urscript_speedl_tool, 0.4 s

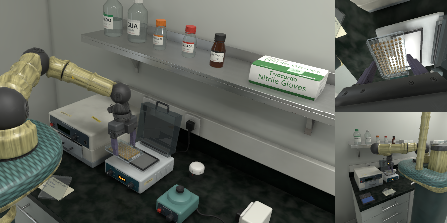R -123 734 1102, 7 100 -7, 62 1 78, 82. Camera 1796, 3 46 89, 100 -6 0

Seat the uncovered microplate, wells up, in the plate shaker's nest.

speedl(in_tool([-0.044, 0.133, 0.058, 0.00, 0.00, -0.01]), a=5)
rq_move(78)
